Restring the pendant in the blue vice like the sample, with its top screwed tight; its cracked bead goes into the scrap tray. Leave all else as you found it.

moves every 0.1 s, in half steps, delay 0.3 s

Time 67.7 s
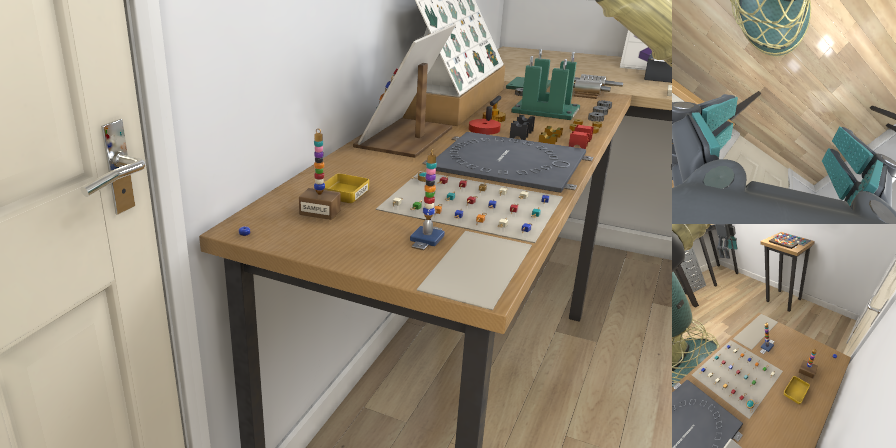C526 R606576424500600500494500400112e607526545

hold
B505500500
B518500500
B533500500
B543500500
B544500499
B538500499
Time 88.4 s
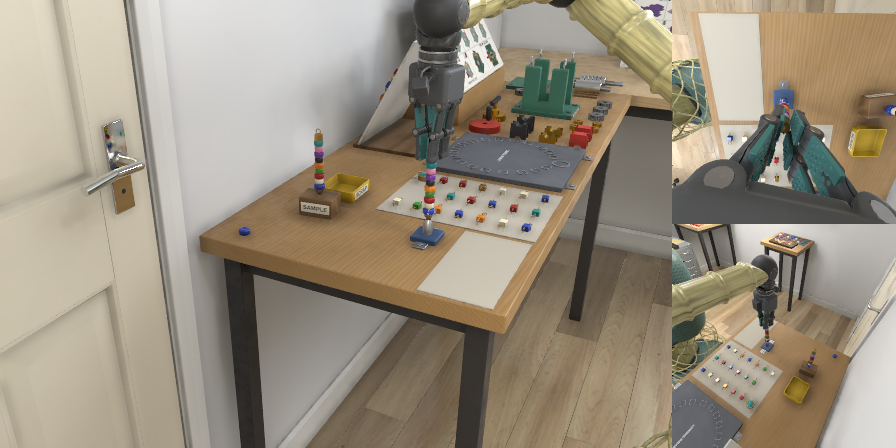C526 R541600529500600500416500555010e618543622

R500502500501398499500
R499502499501398499500e484530506
R499502499500398500500
R499502499500396500500
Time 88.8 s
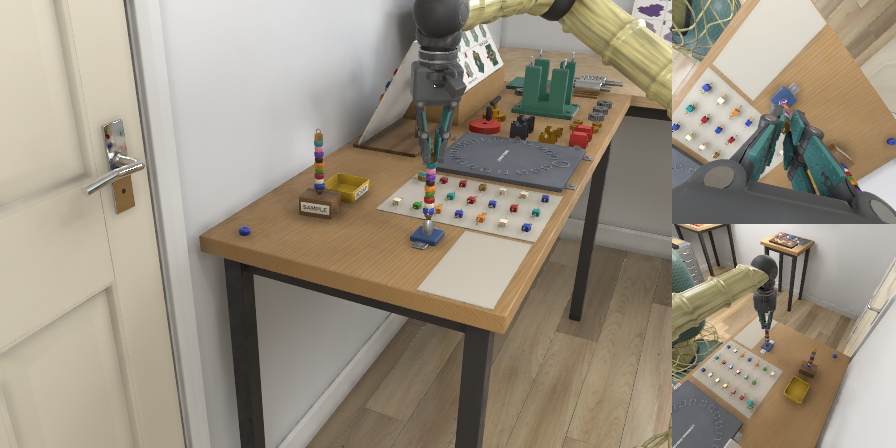C526 R541599529500600500402500479010e615549624

R500502500500396500500
R500502500500398500500
R500502500500398500500e487528503
R499502499500398500500
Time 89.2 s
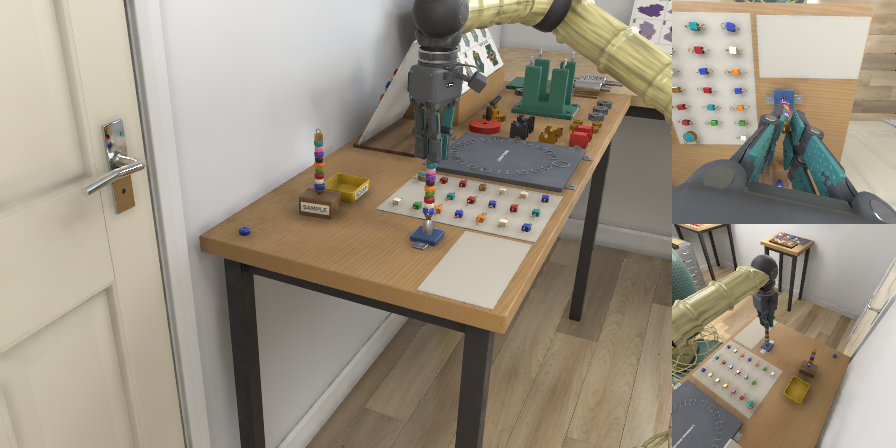C526 R541599529500600500446500416010e613555625

R499502499500398500500
R499502499500402500514
R500502500500426500500
R500502500500454500500
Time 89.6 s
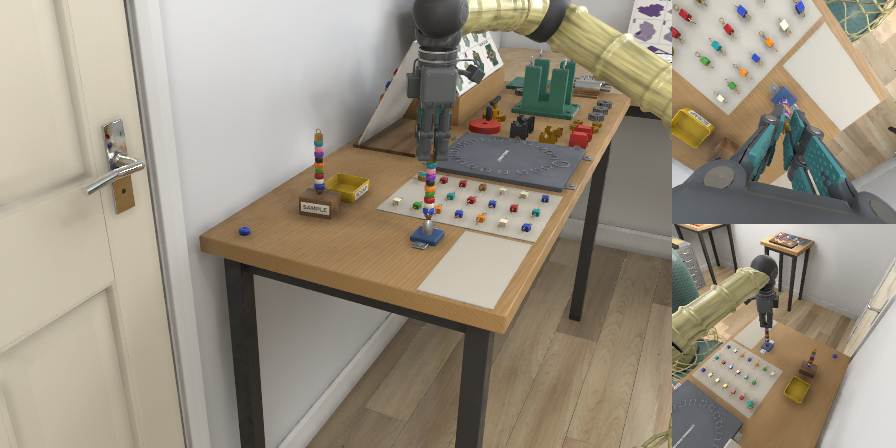C526 R541599529500600500521500402010e611560626

R501500499500478500500
R500500497
hold
hold
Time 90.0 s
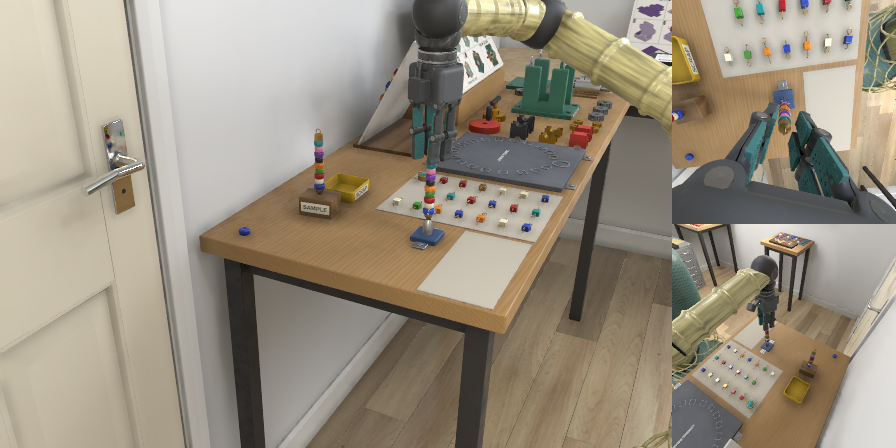C526 R541600529500600500564500424025e610562627

hold
hold
R501500499500528500500e499500499
R500500500500560500500
R500500500500582500500
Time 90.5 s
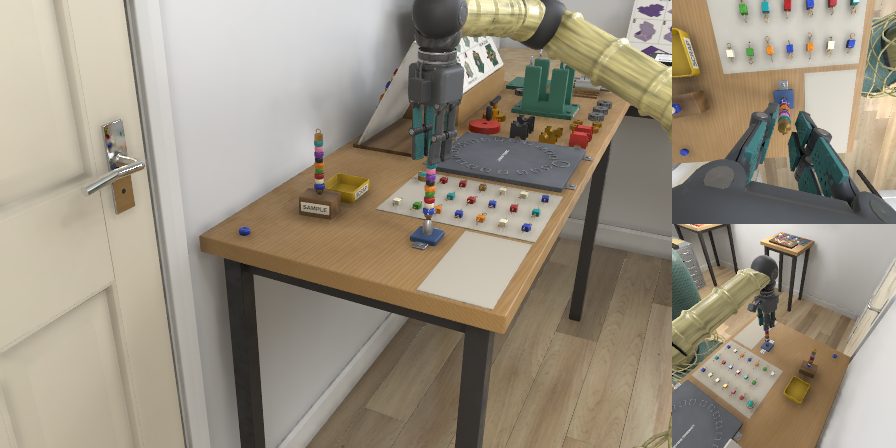C526 R541600529500600500565500424025e610562627

R501498499500596500500
R500498497500602500500
R500498497500602500500
R500498500500602500500e507480496
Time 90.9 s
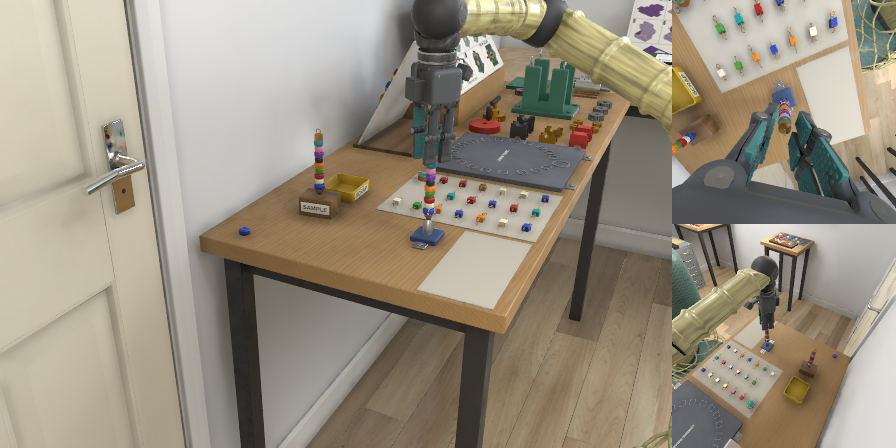C526 R541600529500600500522500402025e611559626

R500498500500604500500
R500500500500604500500
R501500499500602500500
R501498499500602500500
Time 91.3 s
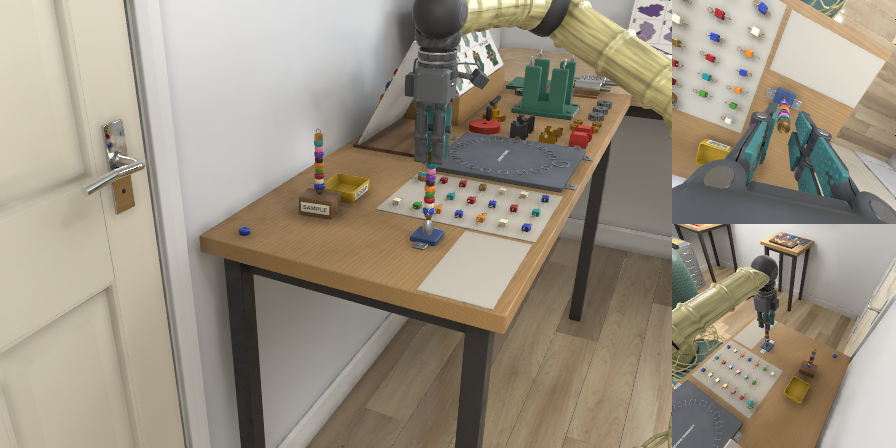C526 R541600529500600500446500416025e613554625

R500498500500602500500e510478494
R499498499500602500500
R500500497500602500500
R501498499500602500500
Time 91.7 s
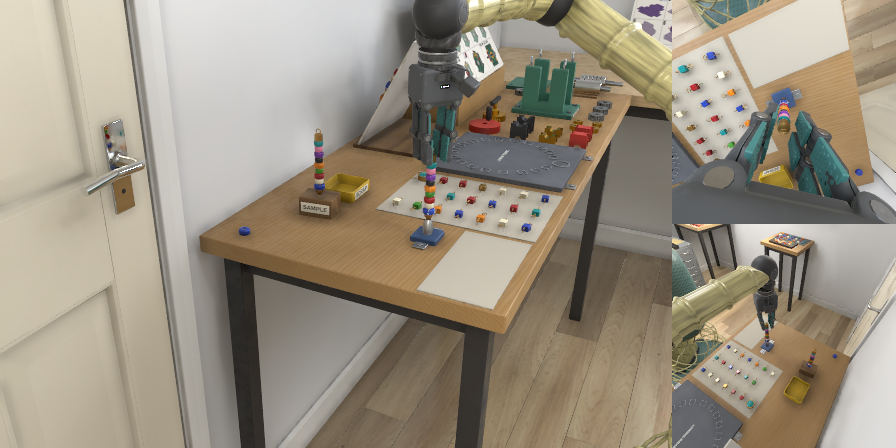C526 R541600529500600500402500479025e616548624

R501498499500602500500
R500498500500604500500e510474491
R500500500501604501500
R500500500501602501500
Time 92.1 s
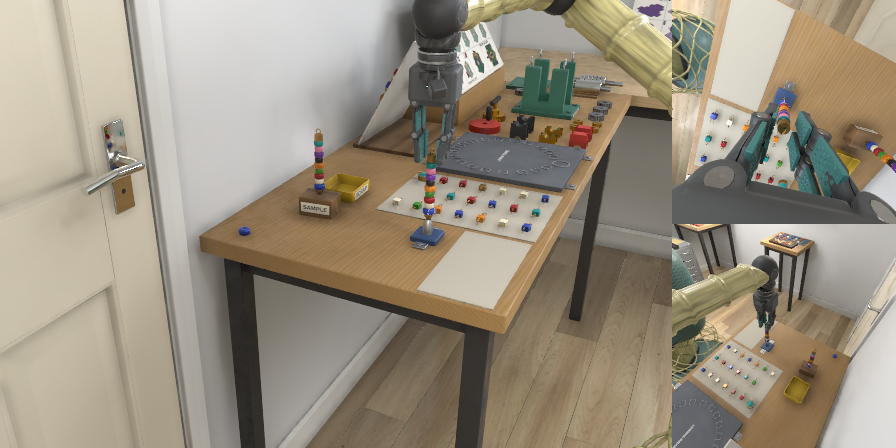C526 R541600529500600500416500554025e618541621

R501498499500602500500
R500498497499606501500
R500498500500608500500
R500498500500606500500e517464480
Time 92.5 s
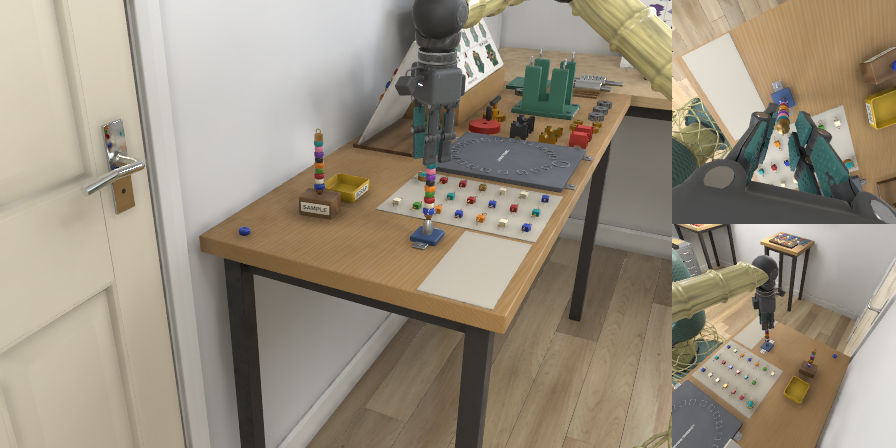C526 R541600529500600500480500598025e621534619

R499498499500606500500
R501500499500608500500
R501498499501608501500
R501498499501610501500e520454469
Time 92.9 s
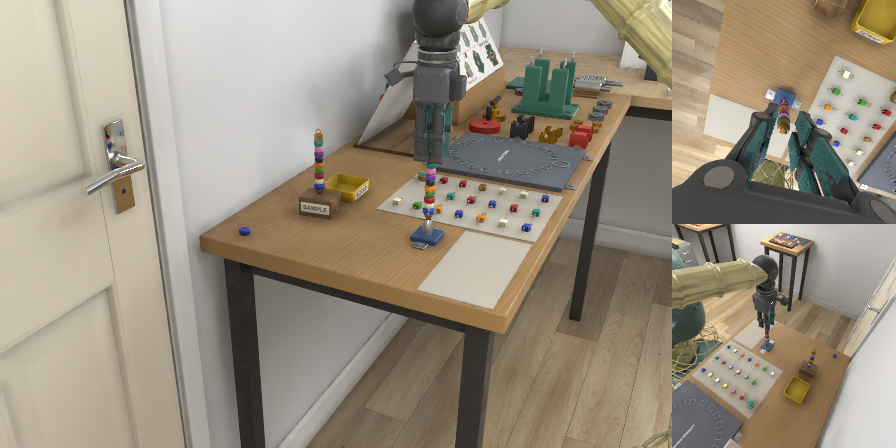C526 R541600529500600500558500582025e625525614

R501498499500612500500
R500498500499612501500
R499498499499604501475
R500498497500576500500
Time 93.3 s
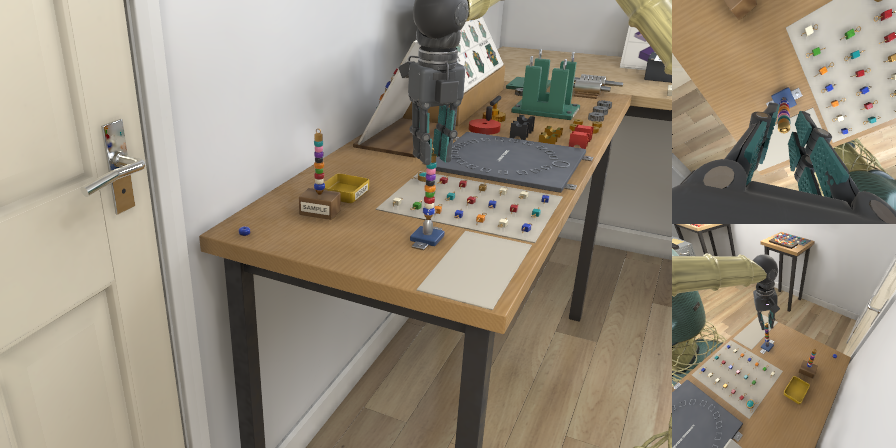C526 R541600529500600500599500511025e630515606

R500498500500544500500
R500498500500520500500
hold
hold
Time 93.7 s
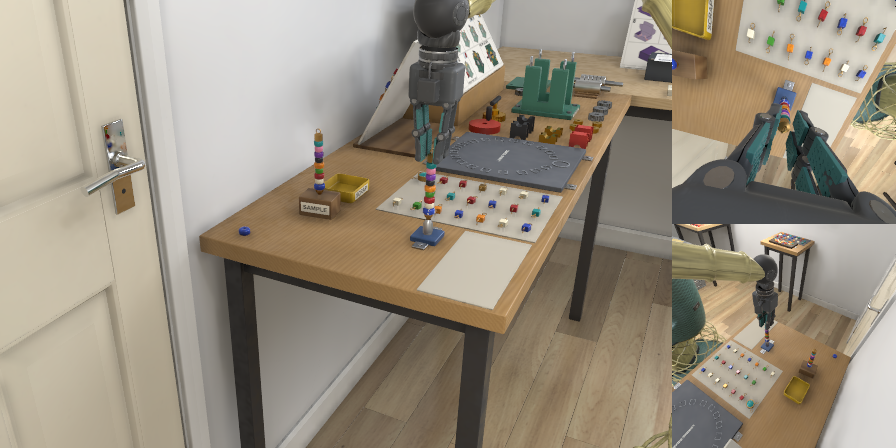C526 R541600529500600500585500447011e634506598

hold
hold
R499498499500470500500
R499500499500438500500
R500500500500414500500
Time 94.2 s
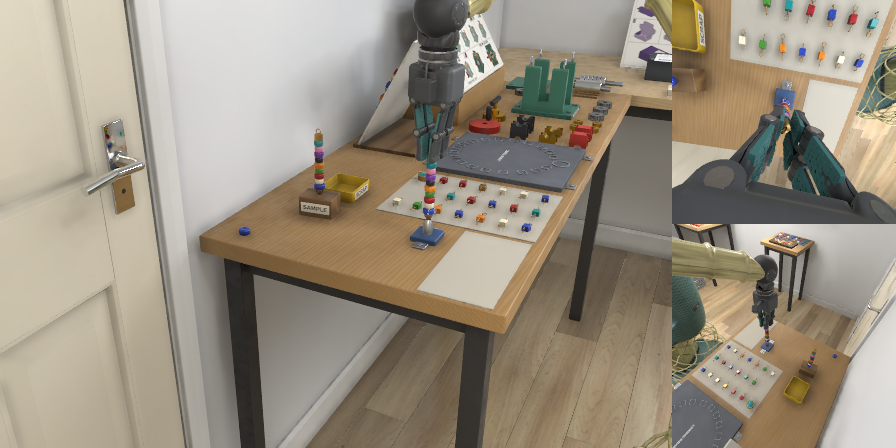C526 R541600529500600500582500442010e634506598

R500500500500396500500e477554550
R500500500500390500500
R499500499500390500500
R499500499500392500500
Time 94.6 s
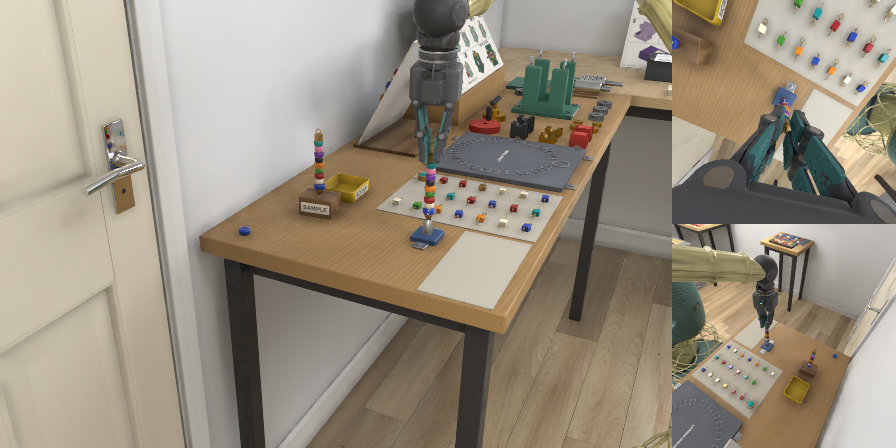C526 R541600529500600500599500490010e630515606

R499500499500392500500
R499500499500392500500e480550531
R500500500500392500500
R500500500499392499500
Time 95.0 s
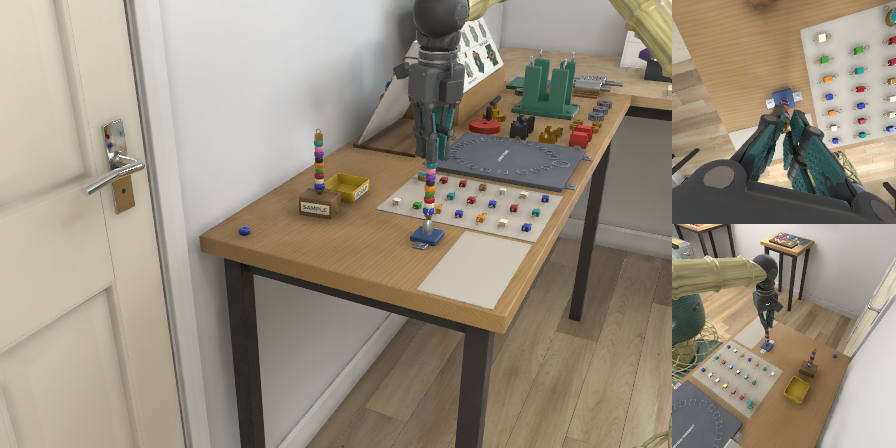C526 R541600529500600500574500567010e625525613

R499500499500392500500
R499502499500392500500
R499502499500396500500
R500502500500398500500
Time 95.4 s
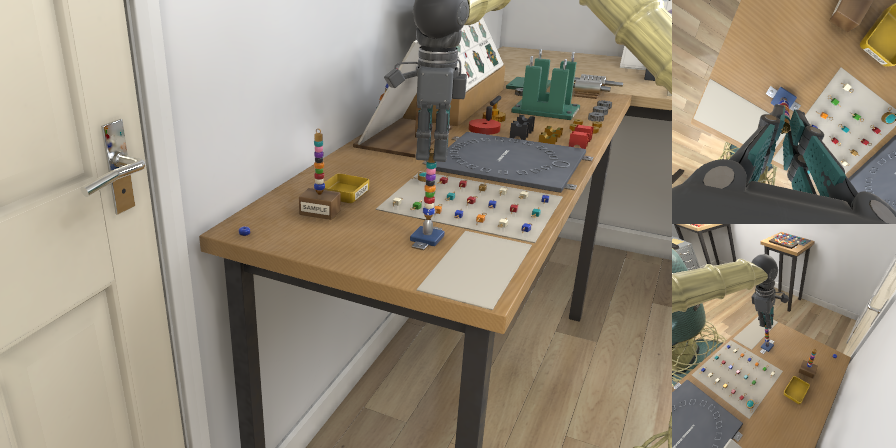C526 R541600529500600500501500600010e621534619

R500502500500396500500e484538515
R500502500500396500500
R499502499500398500500
R499502499501398499500
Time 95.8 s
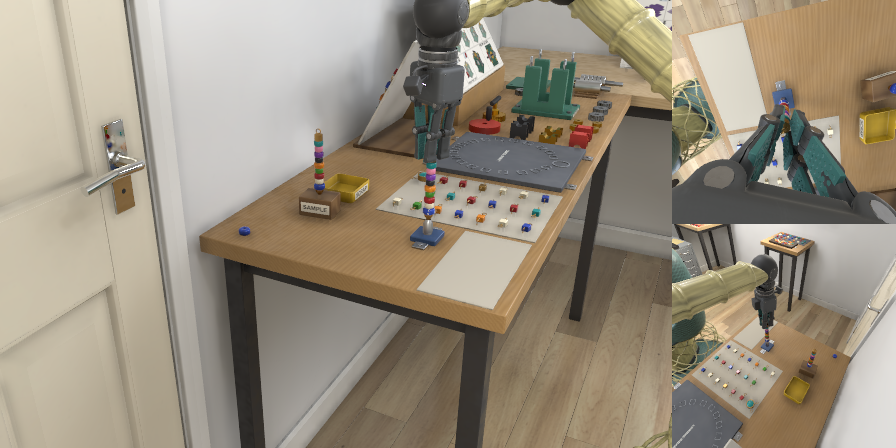C526 R541599529500600500429500570010e618541622

R499502499501398499500
R500502500500398500500e487534509
R500502500500396500500
R500502500500396500500
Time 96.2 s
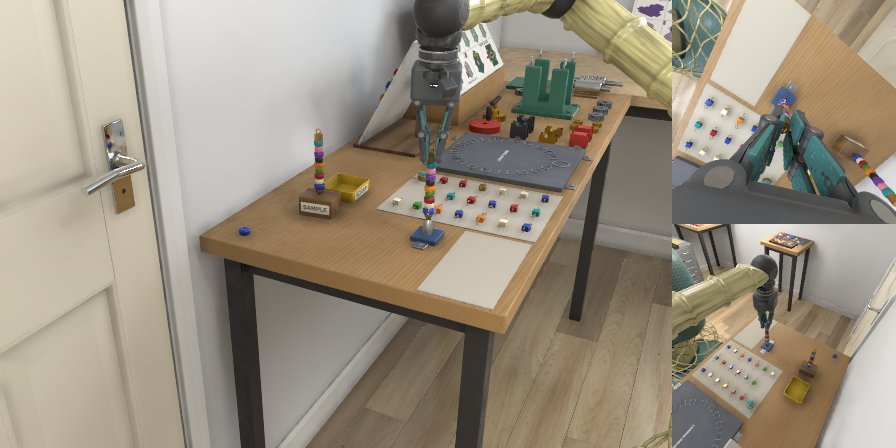C526 R541599529500600500400500499010e616547624

R499502499500398500500
R499502499500398500500
R500502500500398500500e487528503
R500502500501398499500
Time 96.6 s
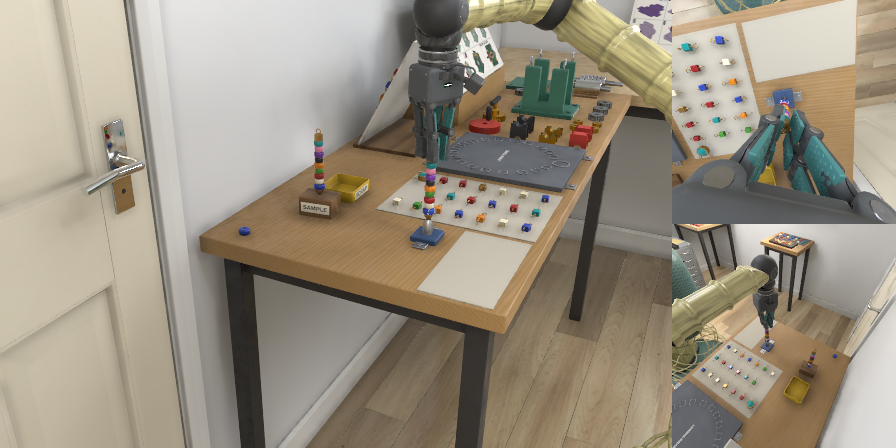C526 R541599529500600500430500428010e613553625

R500502500501396499500
R500502500500396500500
R500502500500402500514
R500502500500428500500e490522501
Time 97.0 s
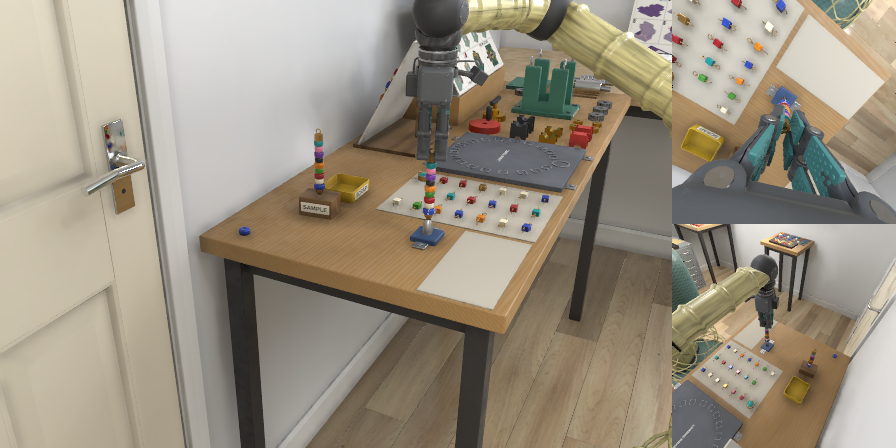C526 R541599529500600500502500400010e611559626

R500502500500456500500
R500502497500478500500
R500498497
hold
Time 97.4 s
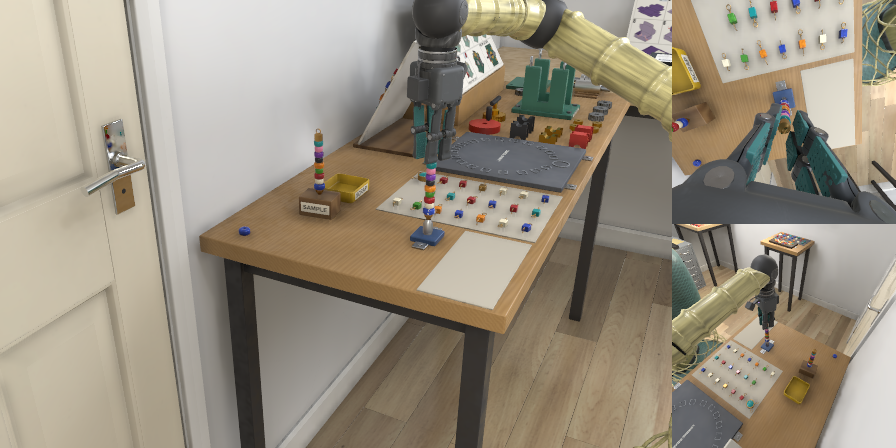C526 R541600529500600500560500420025e609563627

hold
hold
R501500499
hold
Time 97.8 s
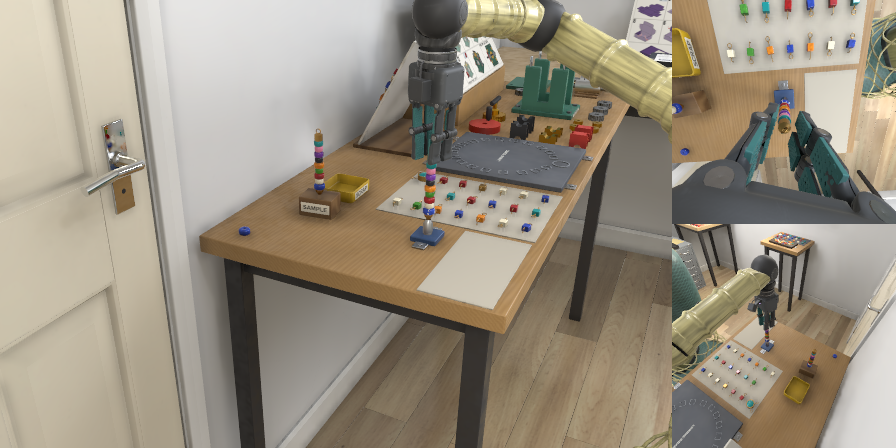C526 R541600529500600500565500424024e609563626

hold
hold
R500500500500528500500
R500500500500560500500
R500498497500582500500
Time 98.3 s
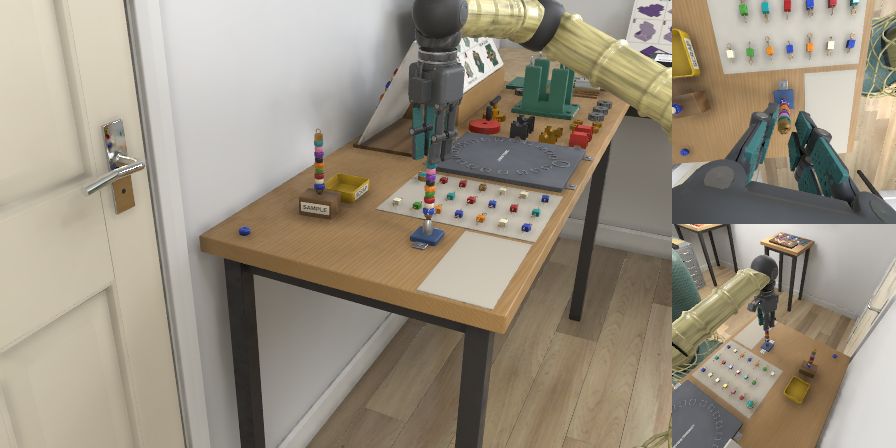C526 R541600529500600500565500424024e609563627

R500498497500596500500
R500498500500602500500e509480498
R501500499500602500500
R501500499500602500500
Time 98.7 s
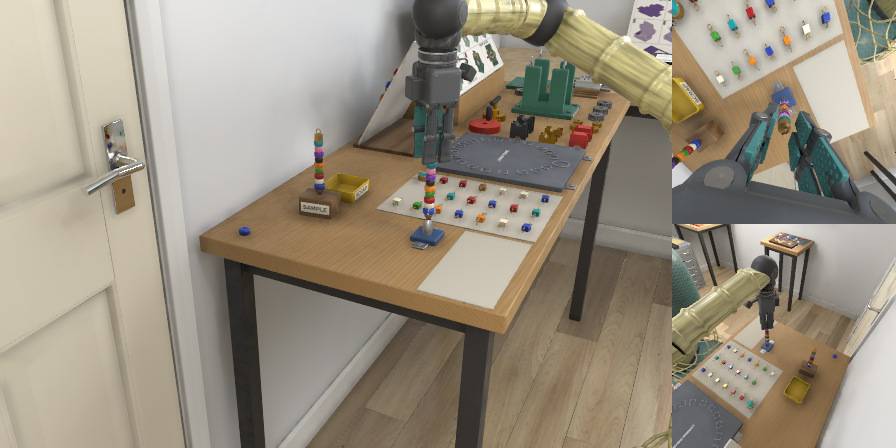C526 R541600529500600500512500401024e611559626

R500498497500602500500
R499498499500602500500
R500500500500604500500e510480496
R500500500500604500500
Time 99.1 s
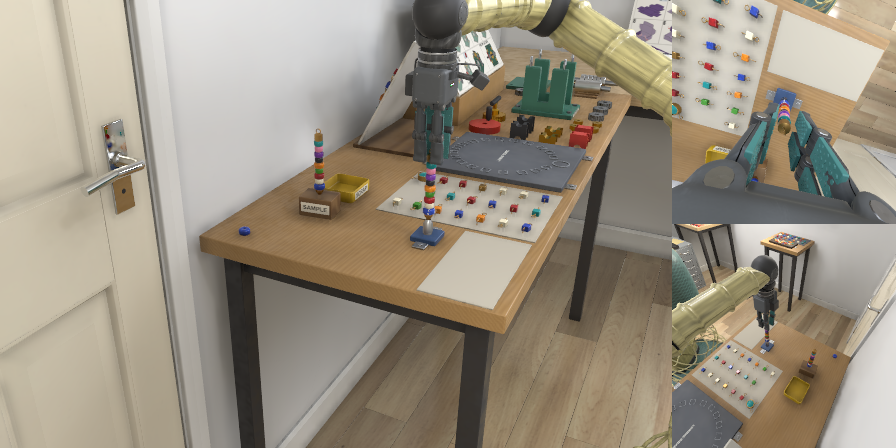C526 R541600529500600500438500421024e613553625

R500498500500602500500
R501498499500602500500
R501498499501602501500
R500498500501602501500e510474494
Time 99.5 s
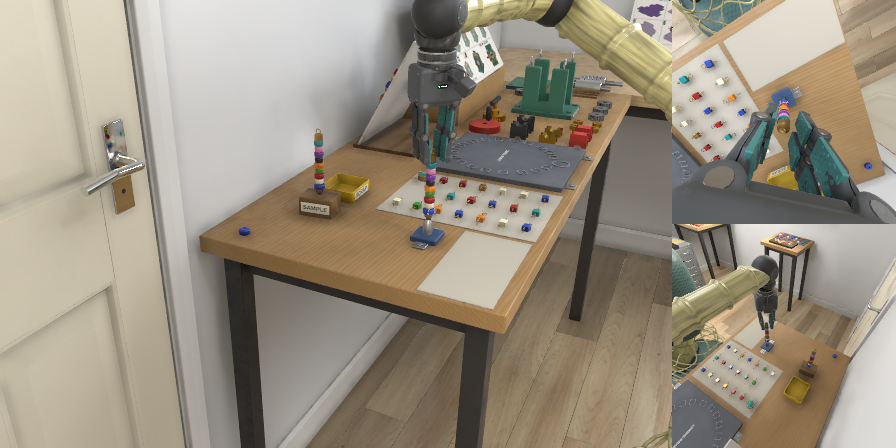C526 R541600529500600500401500489024e615548624

R499500499500602500500
R499500499499602501500
R501500499500602500500
R501496499500602500500
